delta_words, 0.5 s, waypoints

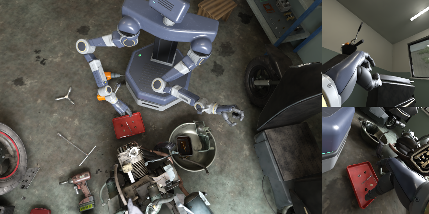R -103 1457 539, 8 99 -6, 83 -10 -55, 96, tips 15 -11 123, 24 103 125, 6 104 125, -10 40 66, -22 39 60. L 511 963 315, 57 -4 -82, -40 86 -32, 12, tips 18 -28 106, 17 -66 108, 6 -43 74, -10 -40 66, -22 -39 60. Base. Camera 1641, 10 92 37, 99 -11 0

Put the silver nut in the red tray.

R left 55 up 96 away 24 tipaway 0t500500500i500502500m500500500r500500500l500500500 L right 0 tipaway 0 open 1t500500500i500500500m500499499r500500500l500500500 B500500500
